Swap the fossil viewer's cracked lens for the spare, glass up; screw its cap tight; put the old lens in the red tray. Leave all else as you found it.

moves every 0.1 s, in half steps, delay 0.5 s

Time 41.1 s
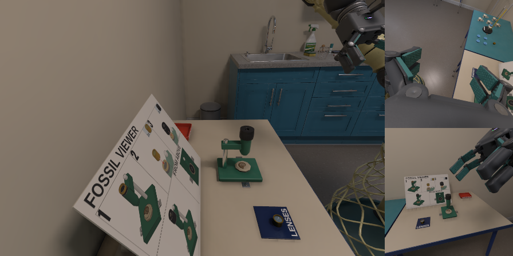C529 R612521368508564423400508496112e648470523

hold
R472512501510502501500
R424530506526504501500
R394540507536506500500e477454420
R388544508540508500500e472454408
R389544512540510502500e471456400
R390542510541510504500e473460394
R388542510541510506500e470466387
R386544510541510506500e467474383
R389544512541510506500e467482379
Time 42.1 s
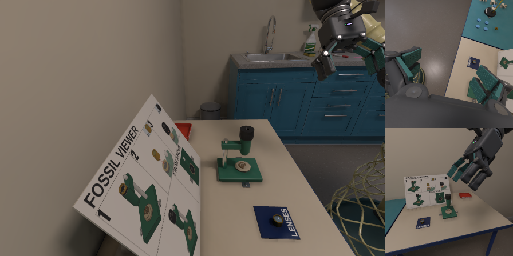C529 R591529370505580440400508502112e644462508

R389544512541510508500e465492375
R394542509537510506500e461504381
R400542509533510505500e458518390
R416542509526510499500e458530412
R438542505515510494500e457538438
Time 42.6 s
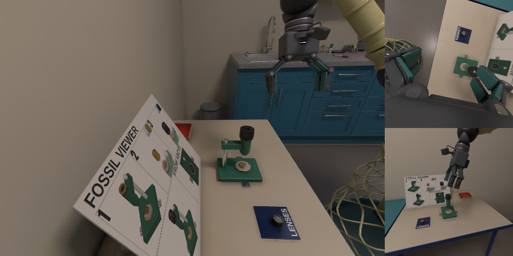C529 R561541373499596473401503513112e634455479

R464530502508508495500e470528465
R486512501504504498500
hold
hold
R502506500500504502460
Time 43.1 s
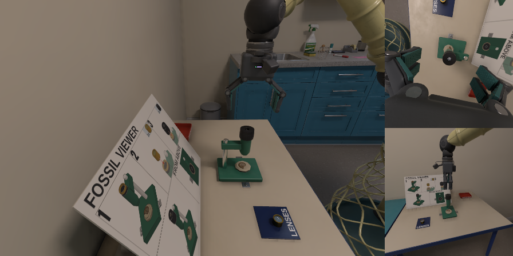C529 R537552375499600499402499522112e623462454

R512528503500526500460
R523548504500546500460e517480474
R518554502500538500460e518478460
R510550501500518500474e513486456
R504534502500506500500e509494467
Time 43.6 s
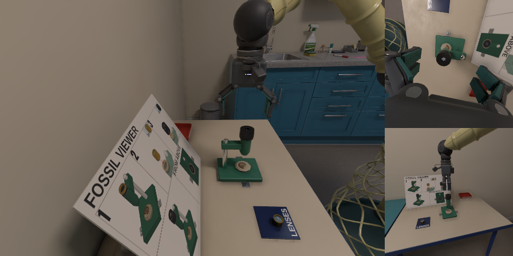C529 R535554376500600500403500525112e621463452

R500518502500502500472e506496479
R500506500
R500504500
hold
hold
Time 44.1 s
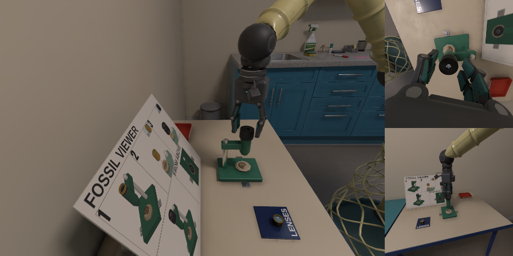C529 R539567376500600500413500549053e625459443

R500504500500454502500
R500504500500410502500e475524547
R500504500500394500500
R500504500498392500500e470536556
R500504500498394500500e470540557
R500504500498396500500
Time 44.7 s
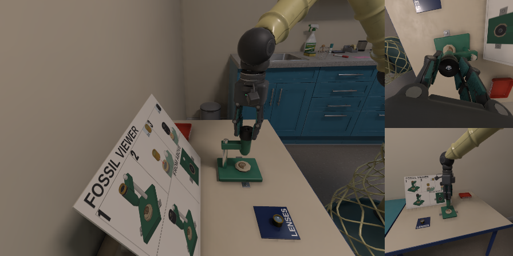C529 R539568376500600500411500545039e624460443

R500504500498394500500e471542547
R500504498498394500500
R500504498496394498500e474544543
R500504498498394500500e474546541
R500504498498394500500
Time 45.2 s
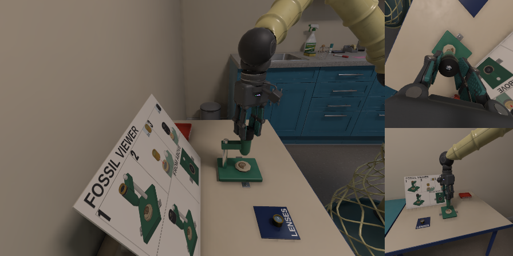C529 R539568376500600501413500450039e617469457

R500504498496394498500e477542533
R500504498498394498500
R500504498498394498500e479544528
R500504498496394498500
R500504498496394498500e482542524
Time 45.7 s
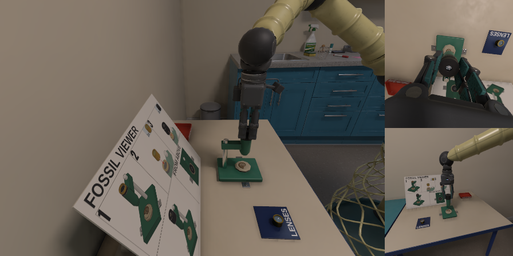C529 R539568376500600501495501400039e611479467

R500504498498394498500e482544522
R500504496498394498500
R500504496498394498500e484540518
R500504496498394498500
R500504498498394496500e487538513
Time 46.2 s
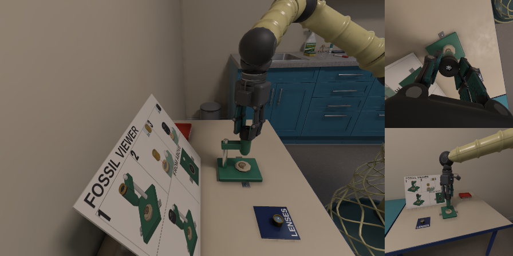C529 R539568377499600501581501442039e606489473

R500504496498394496500
R500504496498394496500e487536509
R500504496498394498500
R500504496500394498500e489534507
R502504498500394498500
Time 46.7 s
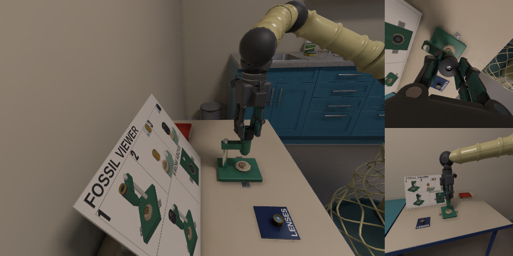C529 R539568377499600501593501537039e602498477

R502504498498394498500e490528505
R502502496498402500510e490530505
R502502496500434500509
R500500498500470498500
R500496500500490498500
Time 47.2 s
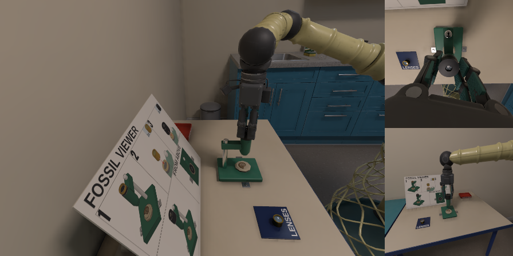C529 R538568377499600500528500596039e600504479

hold
hold
hold
hold
hold
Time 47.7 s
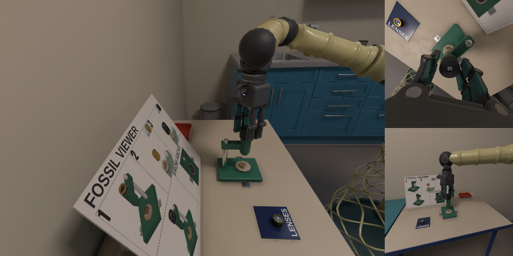C529 R538568376500600501459500591048e599509480

R500500500500544500500e502492500
R500500498500588500500
R502498498500602500500e508476495
R502500500502604500500e508478495
R500500502502604500500e508478495
R500498500500602500500
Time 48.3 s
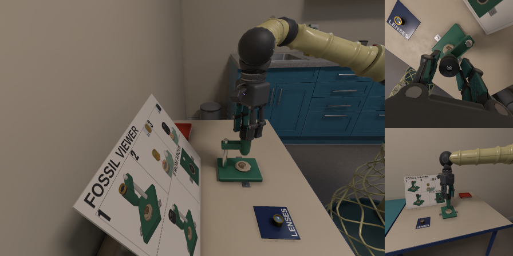C529 R538568376500600500471500596048e599508480

R500500498500604500500e509474493
R500498500502604500500
R500500500502604500500e511472493
R500498500502604500500
R500500500500602500500e511472489
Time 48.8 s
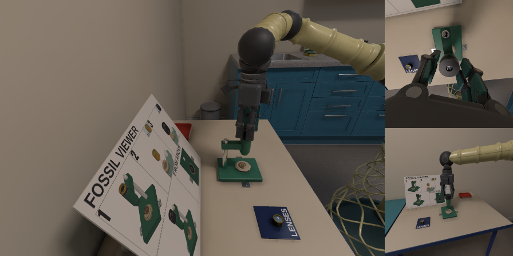C529 R539568376500600500564500577048e601501478

R500498498500604500500
R502500500500604500500e513470487
R500498500502602500500
R500500500502604500500e514468480
R500498500502606500500
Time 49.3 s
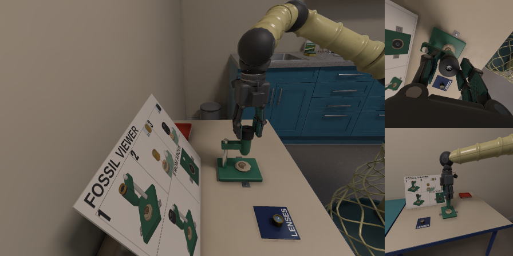C529 R538568376500600500599500488048e604493475

R500500500500608500500e516464480
R502498500500608500500
R502500500500608500500e519462472
R500500500502608500500
R500498500502608500500e520464466
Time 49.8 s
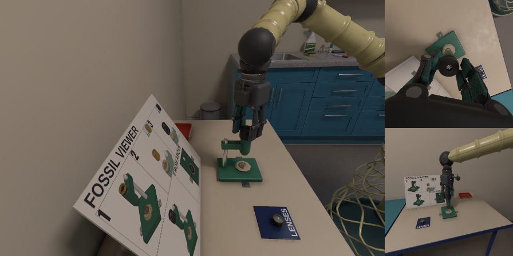C529 R538568376500600500543500410048e608484470

R500498500500608500500
R500500500500594500480e521468468
R500498500500554500500
R500500500500504500500
R500500500500446500500
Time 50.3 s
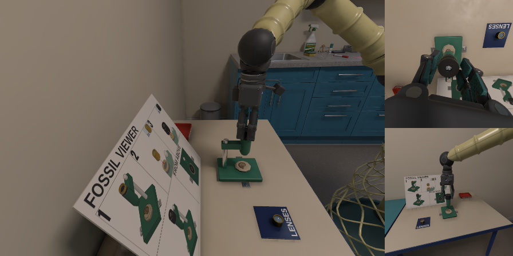C529 R538568376500600500444500417048e614473462

R500500500500404500500e478536537
R500500500498390500500
R500500498498390500500e476544539
R500500498498390500500
R500500498498390500500e478542535
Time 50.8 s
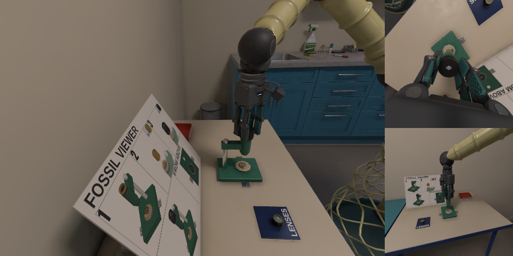C529 R539568376500600500424500435039e616470459

R500500498498390500500
R500500498496390500500e481542528
R500500498496392500500
R500500498496394498500e482540524
R500500498498396498500e482542522
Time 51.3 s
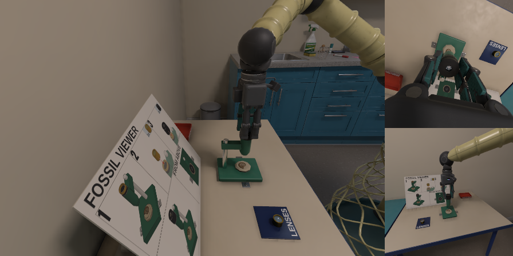C529 R539568376500600501508501400039e611479467

R500500498496394498500
R500500496496394498500e486538518
R500500496498396498500
R500500496498396498500e485536514
R500500496498396498500
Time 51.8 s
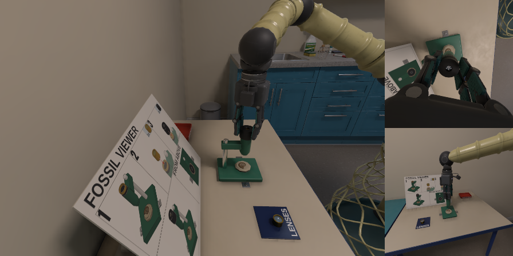C529 R539568377499600501593501463039e605491474

R500500498498396498500e487534507
R500500498498396498500
R500500496498396498500e488532505
R500500496500396498500
R502500496500394498500e490528503
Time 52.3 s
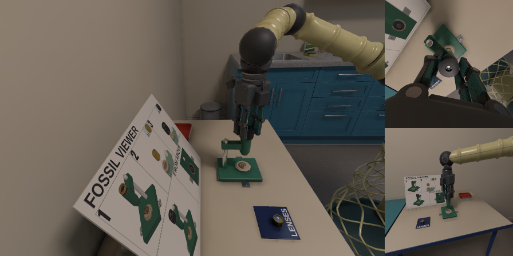C529 R539568377499600500581501559039e602499478

R502500496500394500500
R502500496498394500500e490528503
R502500498498396500500
R500500498500418500510e494520501
R498498498500454500509
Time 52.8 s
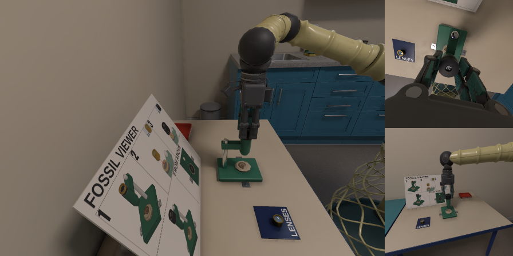C529 R538568377500600500495500600039e599507480

R496498498498482498500
hold
R500500500500500500500
hold
hold
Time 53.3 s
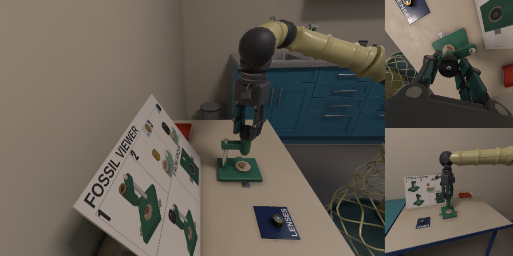C529 R538568376500600501425499567049e598512480

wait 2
R502498500500544500500
R502498500500588500500e506480499
R500498498502604500500e503484494
R500502498502604500500
R500500500500604500500e508474495
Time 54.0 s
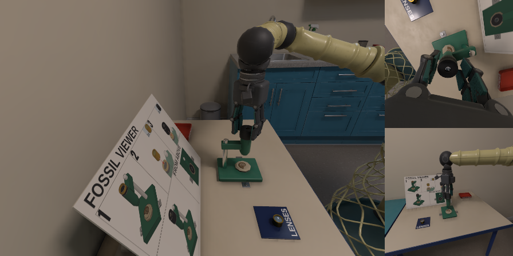C529 R538568376500600500424500565048e598512480

R502496500500604500500e508478497
R502498500500604500500
R500502500502604500500e507476493
R500500498502602500500
R500498500500602500500e509474493
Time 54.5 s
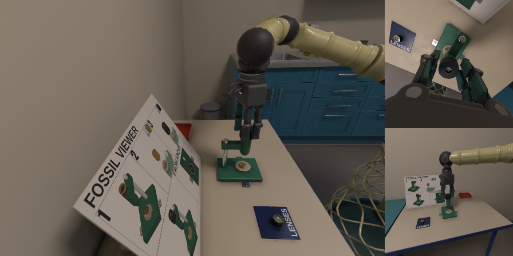C529 R538568376500600500507500600048e600506479

R500498500500604500500
R500500500500604500500e511472493
R500498500502604500500
R502500500502604498500e511472487
R502498500500604500500
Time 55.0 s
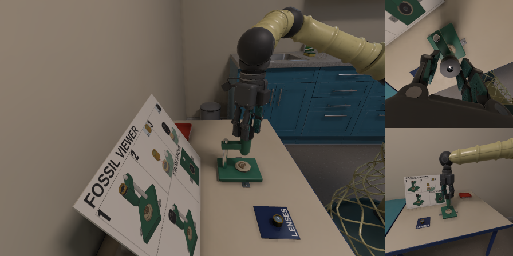C529 R538568376500600500587500549048e602499477

R500500500500604500500e513470487
R500498500502604500500
R500500498502606500500e514468480
R500498498500608500500
R500498502500608500500e518464478
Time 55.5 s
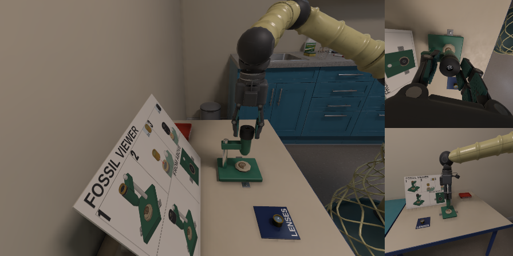C529 R538568376500600500588500453048e605490474

R502498500502608500500
R500500498502608500500e521462470
R500500498500596500480
R500500502500560500500
R500498502500510500500
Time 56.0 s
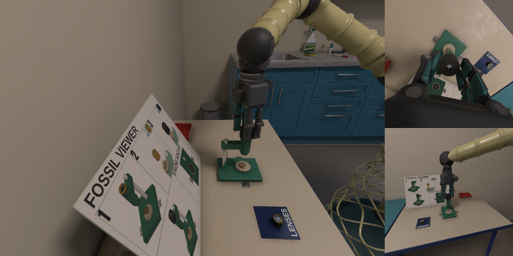C529 R538568376500600500506500400048e610481468

R500498496500450500500e488522519
R500498496498408500500
R500498498498390500500e478542535
R500498498498388500500
R500498498498390500500e481540530
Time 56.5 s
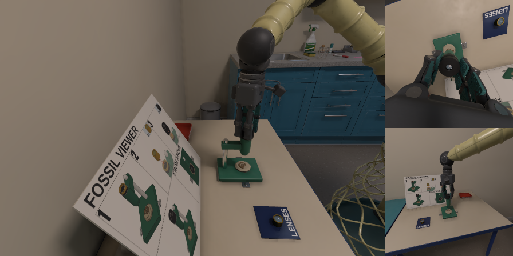C529 R538568377500600500444500417039e614474462

R500498498498390500500
R500498500498392500500e483540526
R500498500496394500500
R500498500498396498500e484540522
R498498500498394500500
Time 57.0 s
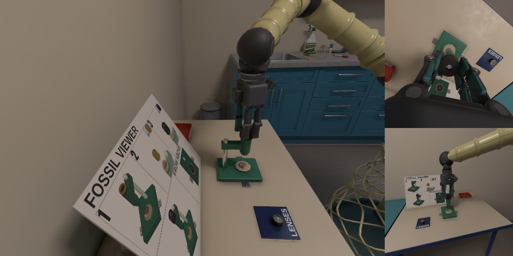C529 R538568376500600501536501407039e608484470

R498498502498394500500e488532515
R496498502498396500500
R496498502500396500500e487534511
R496498500500398500500
R494498501498396500500e489530509
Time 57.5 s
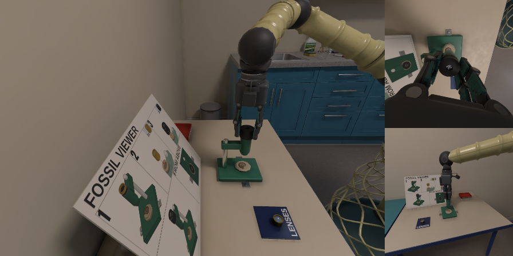C529 R538568376500600500598500482039e604493475

R494498501498396500500
R494498501498396502500e491528507
R494498501498394502500
R492498499498396502500e493526507
R492498499496396502500e490528505
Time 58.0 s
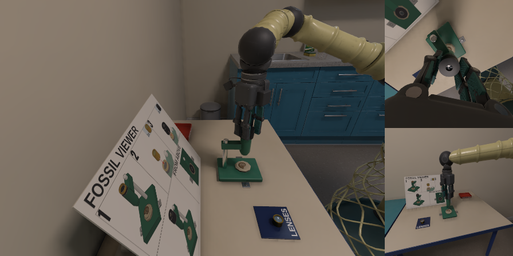C529 R539568376501600500569499572039e601502478

R492498499496396502500e493524507
R494498497496396502500e495522507
R494498497496412502510
R494496497496450502509
R496496498496480500500
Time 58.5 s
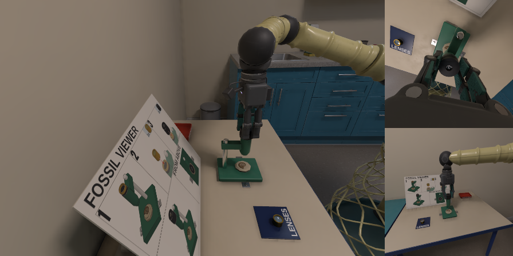C529 R539568377501600501477499597039e599509479

R502500500
hold
hold
hold
hold
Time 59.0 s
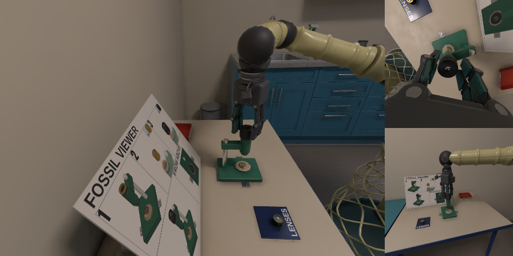C529 R538567376500600501425500566048e598512480

hold
R500498500502544500500e502496500
R500498500502588500500
R500500498502602500500e506480495
R502500498500602500500
R500500500500602500500e508476497
R500498500502602500500e508478495
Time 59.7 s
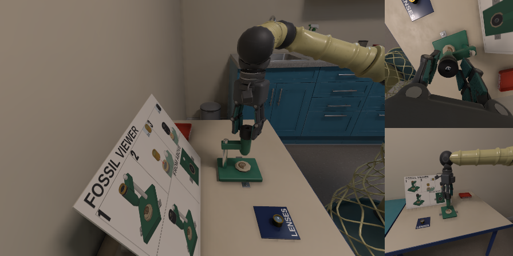C529 R538567376500600500433500574048e598512480

R502500498502602500500
R502498498500602500500e508476495
R500498500500602500500
R500500502500604500500e507476491
R500498500502602500500
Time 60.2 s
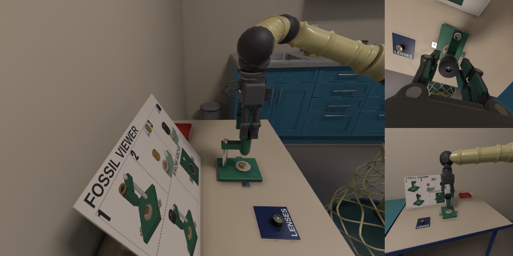C529 R538567377500600500515500599048e599506479

R500498500502600500500e509474491
R500498500500602500500
R502502500500602500500e511472489
R500498500502604500500
R500498498502606500500e512470485
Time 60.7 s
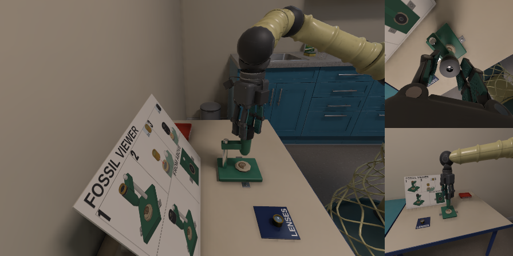C529 R538567376500600500594500534048e602498477

R500498500500608500500
R500502500500608500500e514466482
R502498500500608500500
R502498500502606500500e518464476
R500498500502606500500
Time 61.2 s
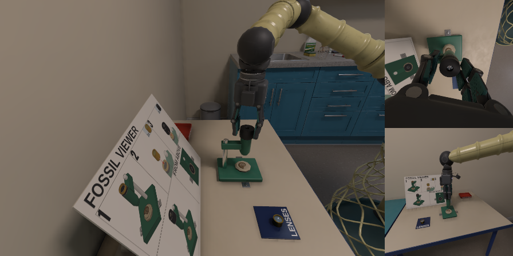C529 R538567376500600500585500448048e605491474

R500500500500608500500e519464472
R500498500500592500480
R500498500500554500500
R500500500500506500500
R500500498500448500500e486524518
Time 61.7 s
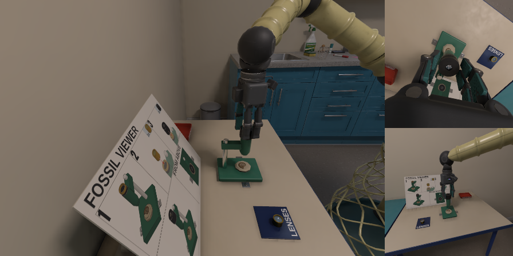C529 R538567376500600500489500401048e610479467

R500500498500408500500
R500500498498396500500e479540530
R500500498498396500500
R500500498498394500500e481540526
R500500500498394500500
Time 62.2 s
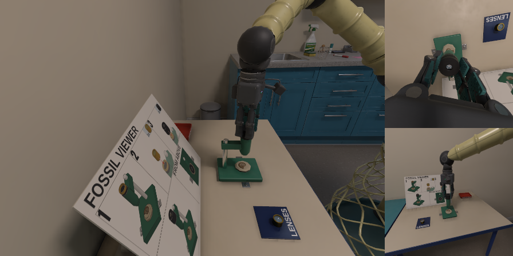C529 R538567377500600500463500407039e612477465

R500500500498396500500e482540524
R500500500498394498500
R500500500498394498500e484538520
R498500500498396500500
R498500502498396500500e488534517
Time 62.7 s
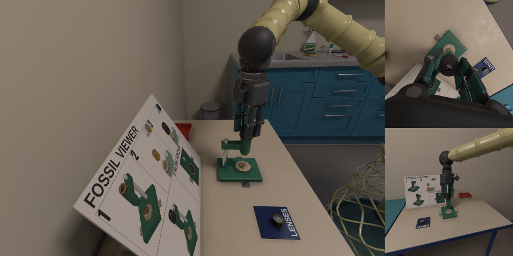C529 R538567376500600501557501418039e607486471

R498500502498396498500
R496500502498396498500e487534511
R496500500498398500500
R496500500500396500500e491528507
R494500501500396500500
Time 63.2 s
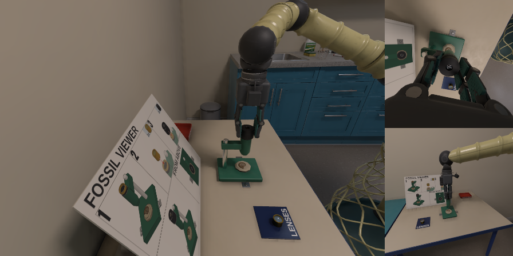C529 R539567376500600501600500494039e604494475

R494500501498396500500e491530507
R494500501498396502500
R494500499498396502500e493526507
R494500499498396502500
R494500499496396502500e493526507
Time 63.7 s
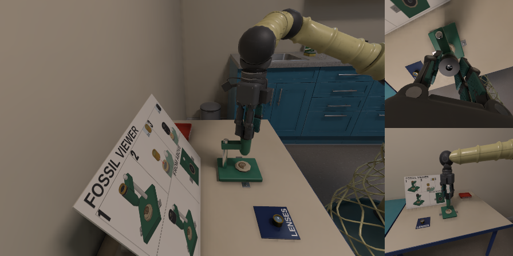C529 R539567376501600500550499586039e600503479

R494500497496408500500
R496496496498434502500
R496494496498460502500e498508504
R496494496498482502500
hold
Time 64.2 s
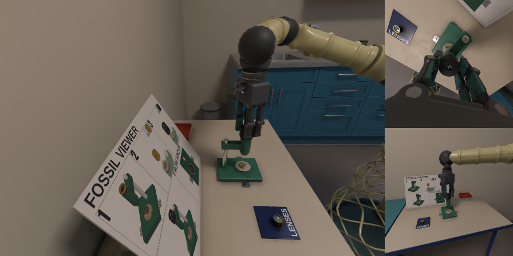C529 R539567377501600501454500589039e598510480

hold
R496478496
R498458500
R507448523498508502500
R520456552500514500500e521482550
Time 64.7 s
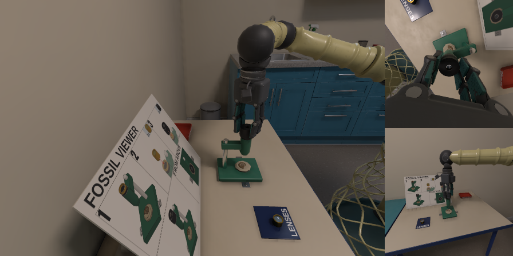C529 R539566377501600501426501568039e598512480

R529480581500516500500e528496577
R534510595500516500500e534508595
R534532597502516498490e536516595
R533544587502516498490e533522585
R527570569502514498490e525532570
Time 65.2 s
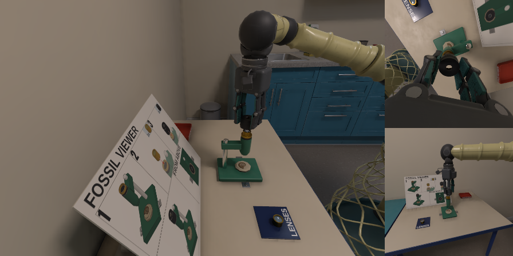C529 R540557382500600500430500571041e601507486

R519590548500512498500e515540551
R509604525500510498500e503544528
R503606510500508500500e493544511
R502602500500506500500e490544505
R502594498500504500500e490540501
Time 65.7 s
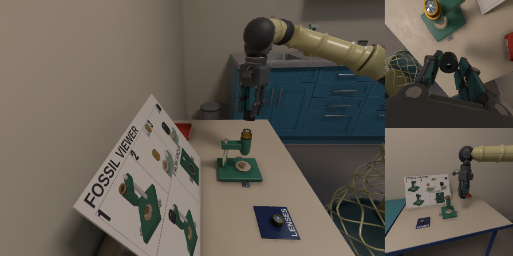C529 R549567406499600500441500581039e610512509

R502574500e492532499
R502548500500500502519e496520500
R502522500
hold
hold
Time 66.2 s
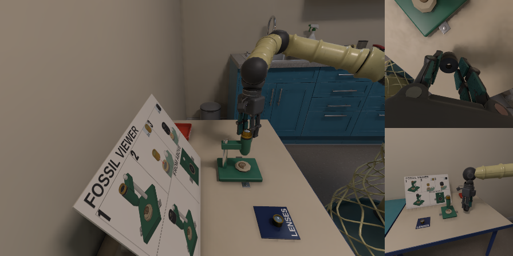C529 R550593410501600500447500584039e609522513

hold
hold
hold
hold
R500460498500502500500
